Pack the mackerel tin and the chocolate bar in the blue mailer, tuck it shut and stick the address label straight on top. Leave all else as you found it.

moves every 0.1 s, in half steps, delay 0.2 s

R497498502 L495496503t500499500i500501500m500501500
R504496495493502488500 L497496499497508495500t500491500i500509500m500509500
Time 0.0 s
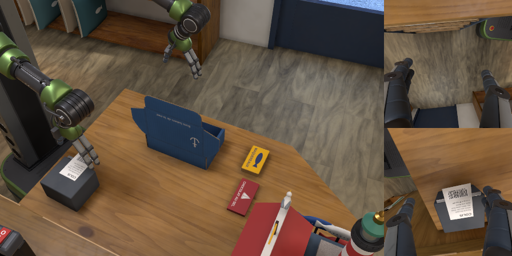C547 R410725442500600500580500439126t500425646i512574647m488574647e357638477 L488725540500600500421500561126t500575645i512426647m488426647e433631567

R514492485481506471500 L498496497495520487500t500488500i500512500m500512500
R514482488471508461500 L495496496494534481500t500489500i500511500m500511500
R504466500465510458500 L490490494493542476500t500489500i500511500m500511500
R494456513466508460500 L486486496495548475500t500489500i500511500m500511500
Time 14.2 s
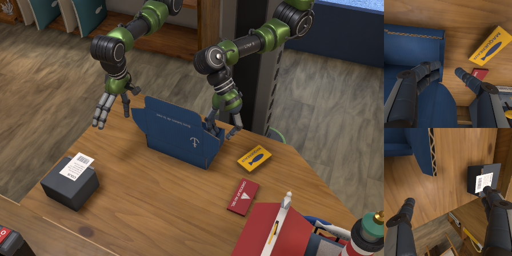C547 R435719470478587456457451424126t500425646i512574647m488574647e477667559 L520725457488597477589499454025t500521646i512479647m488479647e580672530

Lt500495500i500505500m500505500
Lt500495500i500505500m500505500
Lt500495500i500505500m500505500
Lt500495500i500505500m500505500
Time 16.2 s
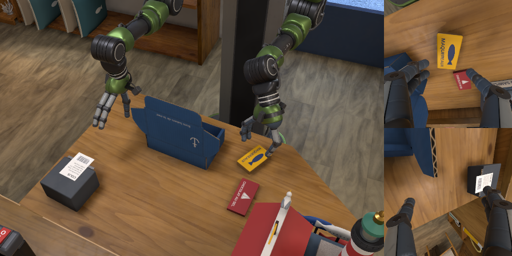C547 R435719470478587456457451424126t500425646i512574647m488574647e477667559 L547728448480596483564500423071t500544646i512456647m488456647e593672544

hold
L499520503
L499540503
L499558503
L501562502t500496500i500504500m500504500
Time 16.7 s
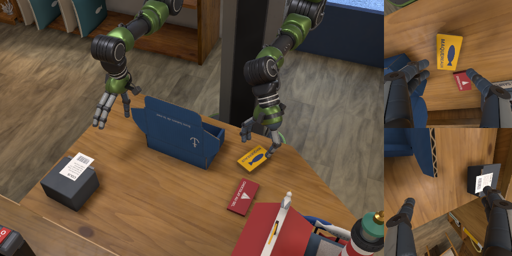C547 R435719470478587456457451424126t500425646i512574647m488574647e477667559 L547732448480597483564500423071t500544646i512456647m488456647e593672544

L501558502m500505500
L501546502t500495500i500505500
L501528502t500495500i500505500m500505500
Lt500495500i500505500m500505500
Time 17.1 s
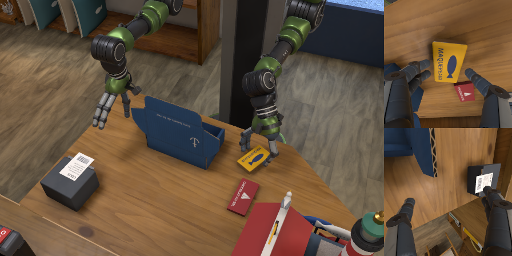C547 R435719470478587456457451424126t500425646i512574647m488574647e477667559 L546743448480597483564500423064t500541646i512459647m488460647e592672542

Lt500495500i500505500m500505500
Lt500495500i500505500m500505500
Lt500499500i500505500m500500499
Lt500496499i500503499m500503499
Lt500489497i500507498m500508498
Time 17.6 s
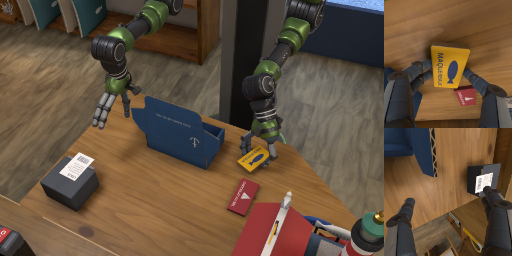C547 R435719470478587456457451424126t500425646i512574647m488574647e477667559 L547744448480597483564500423056t500537646i512465647m488464646e592673542

Lt500482496i500512498m500513498
Lt500483496i500513498m500513498
Lt500483496i500514498m500514498
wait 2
L500496500
hold
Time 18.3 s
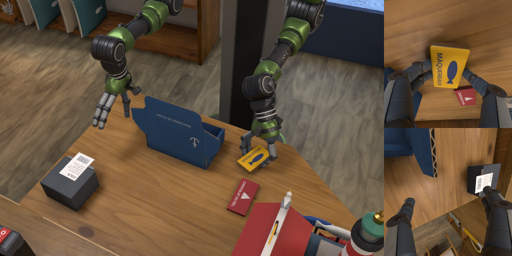C547 R435719470478587456457451424126t500425646i512574647m488574647e477667559 L547744448480597483564500423053t500534645i512464647m488464646e592673542

hold
hold
L499478503
L496454505
L491426508
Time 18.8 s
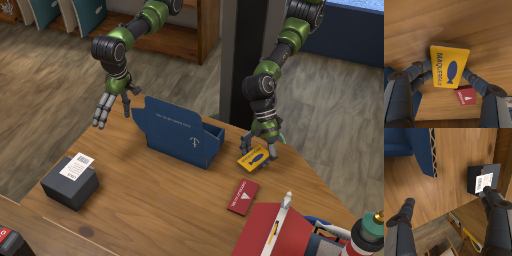C547 R435719470478587456457451424126t500425646i512574647m488574647e477667559 L546743448480597483564500423053t500534645i512464647m488464646e592673542

L481410511500498500500
L456414520500492500500
L429432529500486500500
L405460535502482499500
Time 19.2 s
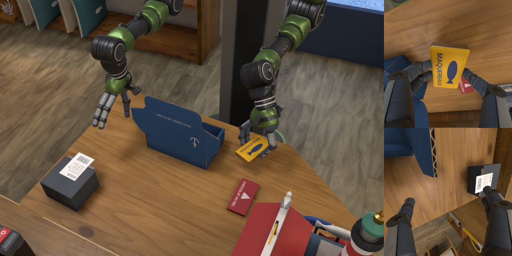C547 R436719470478587456457451424126t500425646i512574647m488574647e477667559 L543729449480596482566500425053t500534645i512464647m488464646e593672543

L394482537502478499500
L389496540501476502500
L387500541501476502500
L388500543501478502500
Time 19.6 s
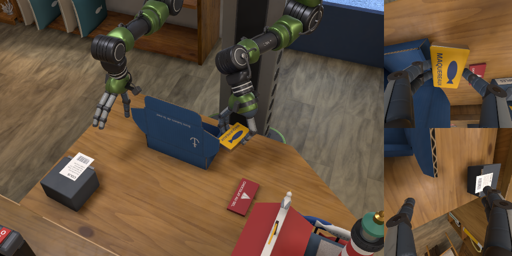C547 R435719470478587456457451424126t500425646i512574647m488574647e477667559 L524724456483597480575500434053t500534645i512464647m488464646e586673535

L390498542500478500500
L394498540500478500500
L401498536501480502500
L420498529503484501500
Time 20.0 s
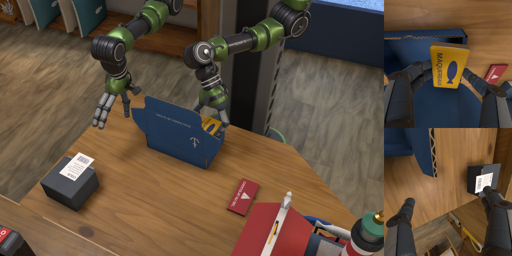C547 R435719470478587456457451424126t500425646i512574647m488574647e477667559 L504724464486596477584499446053t500534645i512464647m488464646e573671528

L444498523503488501500
L471498514
L490498506
hold
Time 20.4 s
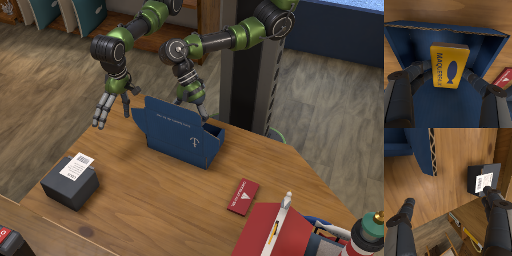C547 R435719470478587456457451424126t500425646i512574647m488574647e477667559 L492724468488597477588500453053t500534645i512464647m488464646e562668525

hold
hold
hold
hold
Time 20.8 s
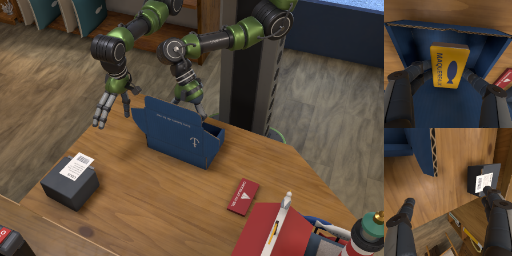C547 R435719470478587456457451424126t500425646i512574647m488574647e477667559 L492724468488597477588500453053t500534645i512464647m488464646e562668525

hold
L504500502
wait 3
L502516499500498500500
L501536497
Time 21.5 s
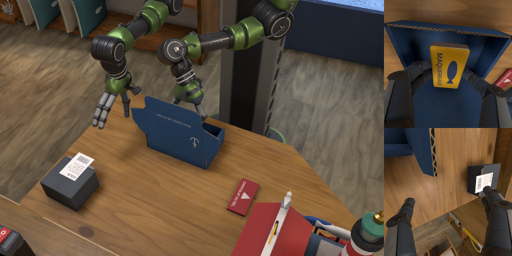C547 R435719470478587456457451424126t500425646i512574647m488574647e477667559 L492725468488597477588500453053t500534645i512464647m488464646e562668525

L500552496
L500558496
L501558497
L500554500
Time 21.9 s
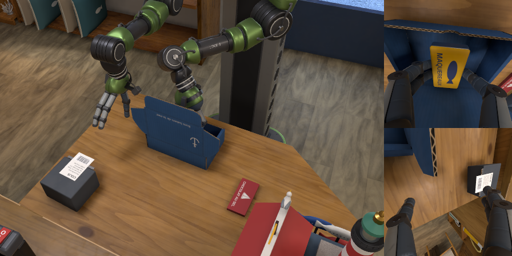C547 R435719470478587456457451424126t500425646i512574647m488574647e477667559 L492733467488597478589500454053t500534645i512464647m488464646e561667524

L500544500
L501534502t500488498i500511498m500511498
L503520501t500496500i500504500m500504500
Lt500501500i500499500m500499500
